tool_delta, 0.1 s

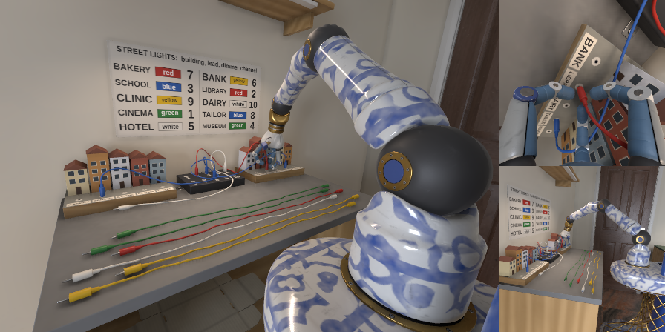R 82 225 904, -13 97 22, -56 -26 79, 26, tips 0 -20 132, 18 11 132, -18 11 132. Base. Camera 279, 1 25 97, 100 -4 0

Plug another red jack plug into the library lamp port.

R500503492512497500499t500500500i500499500m500499500 B500500500
